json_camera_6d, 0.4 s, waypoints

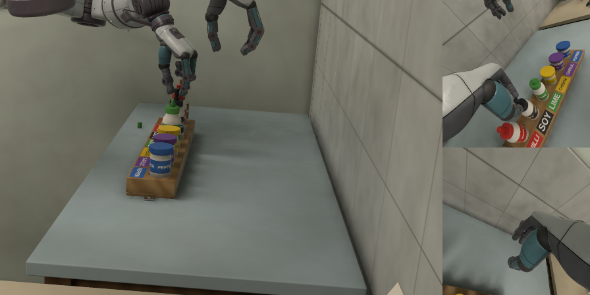R 23 -234 1520, -6 95 29, 98 11 -14, 46, tips 21 24 153, 34 91 154, 9 91 154. L -119 -158 1790, -4 96 28, -82 -19 54, 10, tips 21 -36 153, 23 -79 154, 9 -54 83. Base. Camera 554, 7 -95 -29
{"right": {"position": [0.023, -0.234, 1.520], "rotation": [0.170, -0.277, 0.946, 0.983, 0.110, -0.144], "gripper": 0.046, "thumb": [0.021, 0.024, 0.153], "index": [0.034, 0.091, 0.154], "middle": [0.009, 0.091, 0.154]}, "left": {"position": [-0.119, -0.158, 1.790], "rotation": [-0.572, 0.203, -0.795, -0.819, -0.192, 0.540], "gripper": 0.010, "thumb": [0.021, -0.036, 0.153], "index": [0.023, -0.079, 0.154], "middle": [0.009, -0.054, 0.083]}, "base": [0.000, 0.000, 0.000]}

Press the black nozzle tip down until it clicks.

{"right": {"position": [0.023, -0.234, 1.520], "rotation": [0.170, -0.277, 0.946, 0.983, 0.110, -0.144], "gripper": 0.046, "thumb": [0.021, 0.024, 0.153], "index": [0.034, 0.091, 0.154], "middle": [0.009, 0.091, 0.154]}, "left": {"position": [-0.118, -0.172, 1.786], "rotation": [-0.572, 0.203, -0.795, -0.819, -0.192, 0.540], "gripper": 0.009, "thumb": [0.022, -0.037, 0.153], "index": [0.023, -0.079, 0.154], "middle": [0.008, -0.055, 0.091]}, "base": [0.000, 0.000, 0.000]}
